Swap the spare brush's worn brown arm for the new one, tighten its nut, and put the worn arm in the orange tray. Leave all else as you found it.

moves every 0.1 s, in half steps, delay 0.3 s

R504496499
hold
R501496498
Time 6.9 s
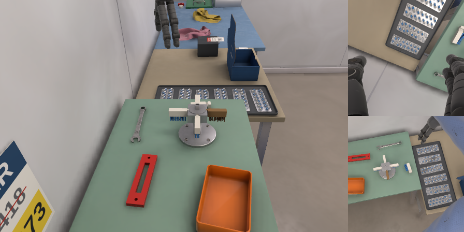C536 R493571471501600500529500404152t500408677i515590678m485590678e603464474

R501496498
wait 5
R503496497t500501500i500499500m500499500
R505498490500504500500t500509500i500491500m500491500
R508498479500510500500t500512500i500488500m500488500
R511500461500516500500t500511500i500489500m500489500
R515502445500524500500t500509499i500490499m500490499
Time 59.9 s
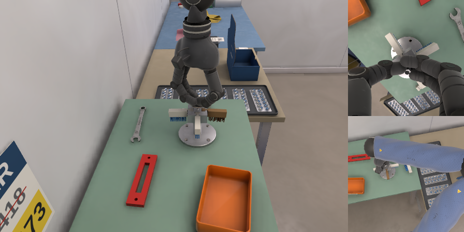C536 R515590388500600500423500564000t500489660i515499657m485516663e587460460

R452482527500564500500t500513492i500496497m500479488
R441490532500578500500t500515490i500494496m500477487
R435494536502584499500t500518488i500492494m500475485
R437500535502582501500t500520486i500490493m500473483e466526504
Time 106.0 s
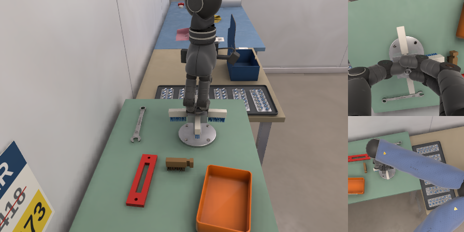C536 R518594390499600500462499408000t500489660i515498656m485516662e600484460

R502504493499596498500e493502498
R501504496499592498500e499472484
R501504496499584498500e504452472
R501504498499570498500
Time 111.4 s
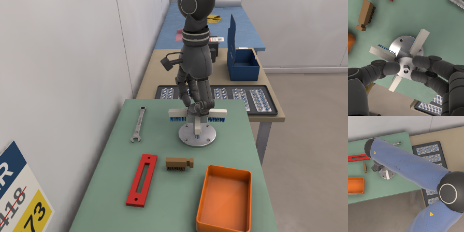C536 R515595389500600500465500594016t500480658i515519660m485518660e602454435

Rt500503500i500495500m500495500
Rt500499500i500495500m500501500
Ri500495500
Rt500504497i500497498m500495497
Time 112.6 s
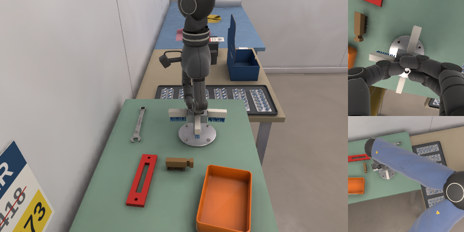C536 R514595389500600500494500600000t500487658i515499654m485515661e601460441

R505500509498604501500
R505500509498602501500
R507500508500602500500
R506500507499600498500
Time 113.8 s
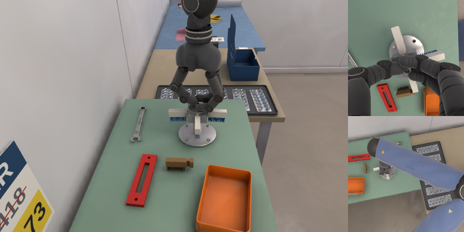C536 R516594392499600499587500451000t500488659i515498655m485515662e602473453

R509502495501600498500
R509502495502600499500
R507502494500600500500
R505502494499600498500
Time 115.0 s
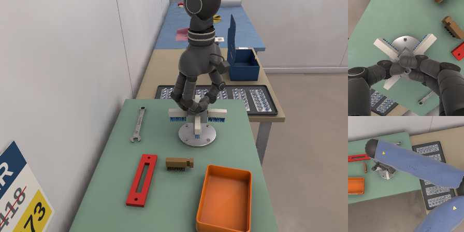C536 R517594389499600500416499446000t500488659i515498655m485516662e599484459

R498502499500550500500
R498502501500522500500e498494494
Ri500490492m500469480
hold
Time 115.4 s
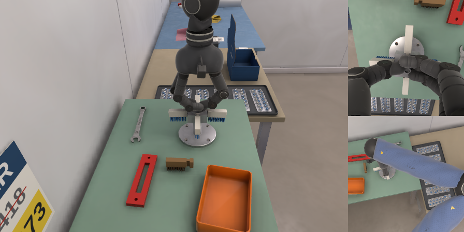C536 R516594388500600500401500512000t500488659i515497655m485515662e598480456

Rt500523484i500491493m500474484
R500500500t500511494i500496497m500486494
R500498500t500499500i500501500m500499500
R500496500500496500500t500498500i500502500m500502500
R500496500500492500500t500497500i500503500m500503500
R502496499500480500500t500497500i500504500m500505500
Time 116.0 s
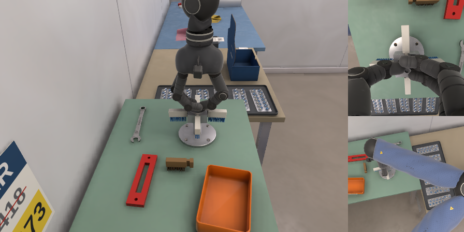C536 R516594388499600500401499517000t500488659i515498656m485515662e599479455

R504496499500464500500t500491499i500517502m500510499
R506496500500440500500t500490499i500518503
R508498500500420500500t500493499i500516503m500504499
R509498502501408502500t500499499i500509502m500498499
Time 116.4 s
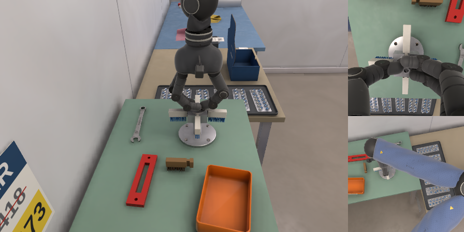C536 R516594389500600500400500506004t500483660i515501656m485518662e599478455

R509498502501400502500t500502500m500496499
R507496504501400502500i500502501
R506496505500400500500
R506496505500400500500t500501500
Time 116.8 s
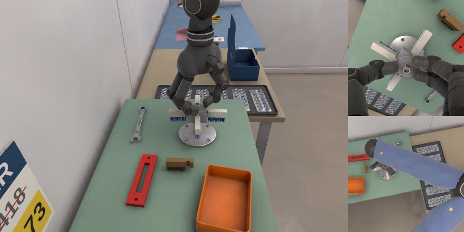C536 R517594389499600500413499450023t500476658i515519659m485523661e600476454

R504498505502402501500
R503498503501402502500
R501498504501402502500
R499498504501400502500
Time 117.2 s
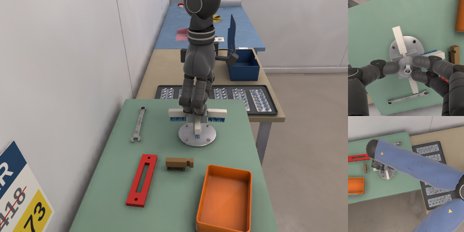C536 R518594390500600499460499408021t500478659i515520660m485521660e602472452

R499496504501400502500
R499496504502400501500
R497496503501398502500
R496498501500400500500e497476476
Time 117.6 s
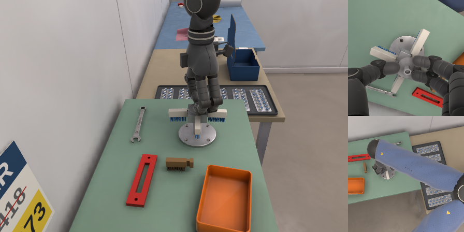C536 R517595391500600499539500408020t500478659i515520660m485521660e603468450

R496498499500400500500
R498496499501398502500
R498496499501400502500
R497496497501400502500
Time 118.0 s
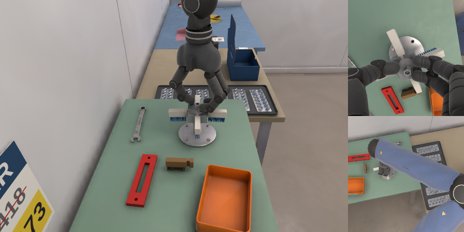C536 R516595392500600499591499458020t500478659i515520660m485521660e604463445

R496498495501400502500
R496496495501400502500
R498496494501400502500
R500496494501398502500
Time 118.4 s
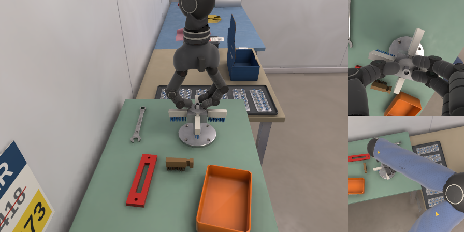C536 R515595392500600500596500529020t500478659i515520660m485521660e603458439

R500498492501398502500
R500496492501396502500
R502496493501396502500
R504496493500404500500e496498495
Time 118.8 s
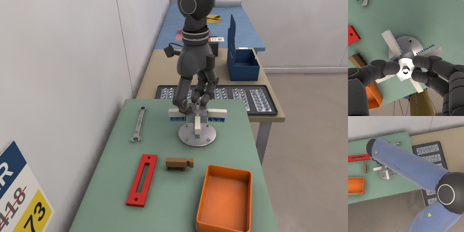C536 R514595391500600500551500586020t500478659i515520660m485521660e603452433

R506498492500420500500e492532536
R505500496500448500500e492542550
R504500499500476500500
hold
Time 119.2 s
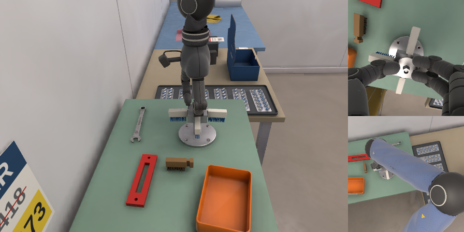C536 R514595389500600500482500598020t500478659i515520660m485521660e603449428

hold
hold
R502496501
R502496501t500505500i500495500m500495500
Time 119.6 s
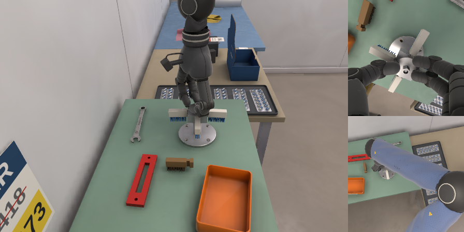C536 R514595389500600500466500594020t500478659i515520660m485520660e602453434

Re496516516
R503498497500498500500m500495500e495526524
Rt500503500i500495500m500495500e493528527
Rt500503500i500495500m500495500e492524523
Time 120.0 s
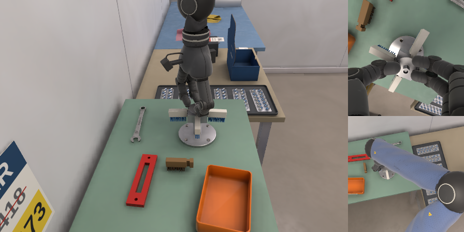C536 R515595389500600500466500594018t500479659i515519660m485520660e602453434

Rt500503500m500495500
Rt500499500i500495500m500501500
Ri500495501
Rt500501499i500501500m500499499
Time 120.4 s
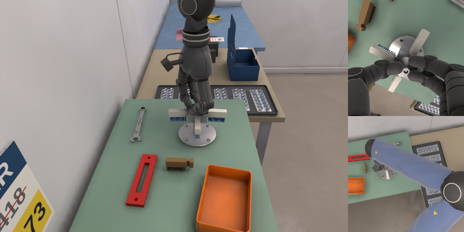C536 R515595389500600500465500594007t500484659i515512660m485514660e602457438

R502498499t500511493i500494495m500490495
R502498499501502502500t500520487i500487490m500482490
R502496499501516502500t500524483i500483488m500478487
R501496502500536500500i500488492
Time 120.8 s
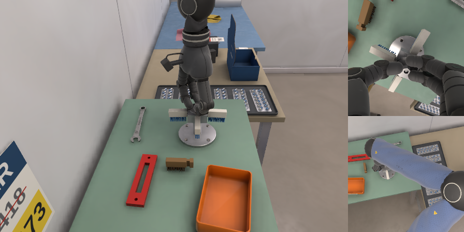C536 R515595389500600500465500594005t500484659i515509660m485515660e602458438

R499498504499560498500t500524483i500491496m500475486
R500498506500578500500
R500498508498594501500t500524482i500491495m500474485
R500500508498602501500t500525481i500491494m500473484
